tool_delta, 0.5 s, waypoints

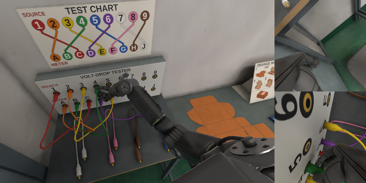R -207 493 470, -96 -7 28, -8 100 -3, 13, tips 11 27 104, 19 53 105, 4 53 104, -9 36 47, -18 35 43. L -232 781 -112, 9 94 -34, 37 -34 -86, 81, tips 13 10 103, 18 -89 104, 3 -90 105, -11 -90 102, -24 -88 86. Base. Head -26 47. Camera 1573, 0 73 68, 100 0 0

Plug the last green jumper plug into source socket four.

R499500499500500500505t500497501i500503500m500503500r500500500l501499500 L500500500500500500500t500500500 B500500500
